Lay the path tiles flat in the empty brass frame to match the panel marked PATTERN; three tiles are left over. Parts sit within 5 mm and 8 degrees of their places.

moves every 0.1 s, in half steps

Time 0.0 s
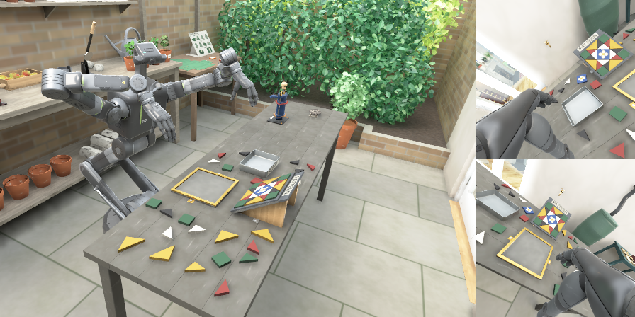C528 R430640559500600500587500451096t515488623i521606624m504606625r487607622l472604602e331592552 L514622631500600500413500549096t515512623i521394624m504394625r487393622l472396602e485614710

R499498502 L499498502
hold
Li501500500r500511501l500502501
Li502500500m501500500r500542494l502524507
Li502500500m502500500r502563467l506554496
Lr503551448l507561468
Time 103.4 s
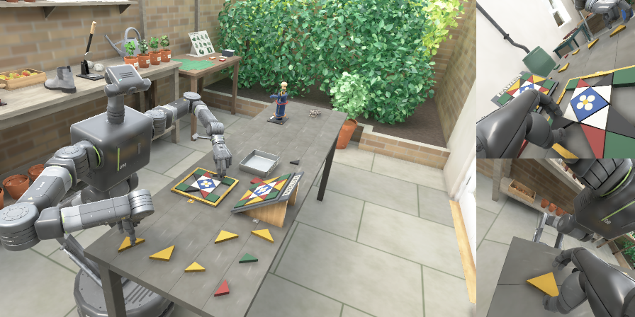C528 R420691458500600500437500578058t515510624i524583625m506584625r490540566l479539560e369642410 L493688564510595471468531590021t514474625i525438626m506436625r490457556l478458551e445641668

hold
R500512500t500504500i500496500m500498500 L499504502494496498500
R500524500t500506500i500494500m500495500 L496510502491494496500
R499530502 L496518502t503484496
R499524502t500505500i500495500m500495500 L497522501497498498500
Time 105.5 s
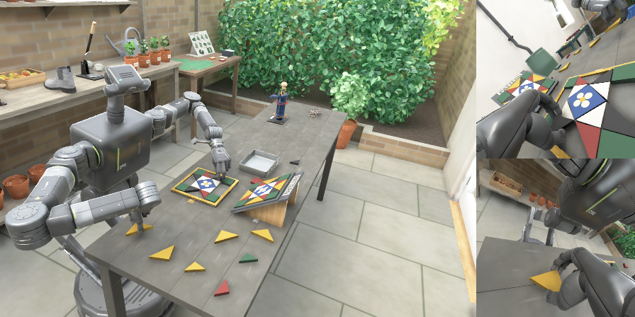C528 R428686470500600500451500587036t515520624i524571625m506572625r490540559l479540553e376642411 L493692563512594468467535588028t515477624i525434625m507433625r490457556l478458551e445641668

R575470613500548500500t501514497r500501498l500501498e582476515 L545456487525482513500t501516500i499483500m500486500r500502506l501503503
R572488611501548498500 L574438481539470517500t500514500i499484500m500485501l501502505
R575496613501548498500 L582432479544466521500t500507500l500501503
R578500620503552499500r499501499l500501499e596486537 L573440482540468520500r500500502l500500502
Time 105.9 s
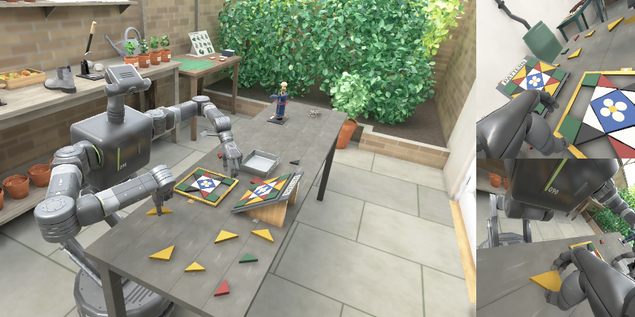C528 R442684491499600499480501598036t515520624i524571626m506572625r490541557l479541551e392638415 L506682561504600492449509585059t515491624i524417625m507417626r490459562l478461556e460642660

R583500626503554499500e602476546 L544460489527480514500r500500502l500500502
R582500627501556498500e601468555 L518480495r500500502
R581498629502554497500t500514497r500502499e599466564 Lr500500502
R577500624505552496500e591466568 Lr500500502l501500502
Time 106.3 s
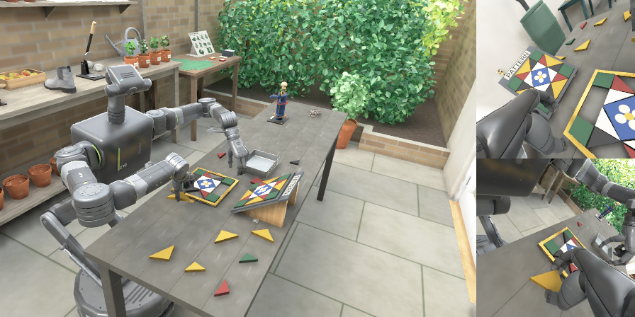C528 R457684516499600500516500599036t515520624i524571626m506572625r490542556l478542551e412633425 L510678561500600500443500582059t515490624i524416625m507416626r490459564l478461558e469641653

R572512611511548495500e580474567 Le496496502
R563522592512544494500
R545524565513532492500 Ll500500501
R526520543512520494500
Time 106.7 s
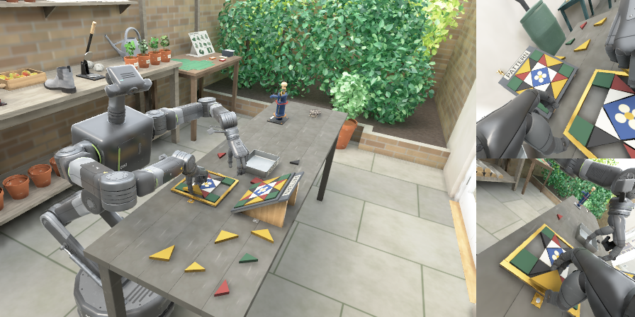C528 R468688533503600507540493591036t514521624i524571626m506572625r490543556l478542550e425629437 L510679561500600500443500582059t515490624i524416625m507416626r490459566l479461559e469641653

R512512518
R504504505504504498500
hold
R498498499501500498500 L497498501
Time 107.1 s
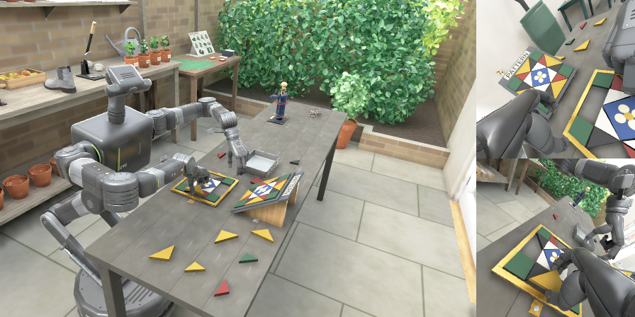C528 R470689534504599509542490590036t514520624i524571626m506572625r490543556l478542550e426630438 L510679561500600500443500582059t515490624i524416625m507416626r490459566l479461560e469641653

hold
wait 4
L495496497
hold
hold
